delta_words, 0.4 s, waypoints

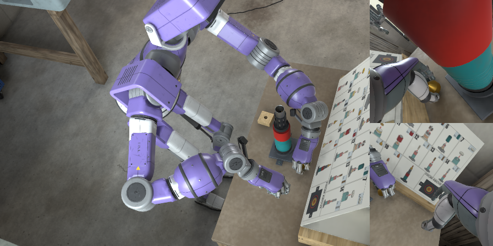R -32 1342 575, 0 100 0, 93 0 -36, 43, tips 15 7 124, 15 86 125, 7 44 75, -10 40 66. L 79 1509 731, 8 99 -8, 52 3 85, 35, tips 15 -19 125, 24 -70 126, 6 -68 126, -10 -40 66. Base. Camera 1527, -20 82 53, 97 23 0

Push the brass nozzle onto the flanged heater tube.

R away 1 tipaway 0 open 1t499500500i500500501m500500499r500501499 L right 0 tipaway 0 close 19t500494500i500507500m500505499r500500500 B500499500
